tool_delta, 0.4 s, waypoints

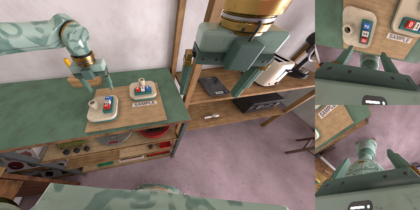R 120 164 182, 0 100 0, 100 0 -7, 110. L -254 312 358, 0 100 0, 98 0 17, 80. Base. Camera 507, 0 77 64, 100 0 0

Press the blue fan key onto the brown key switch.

done
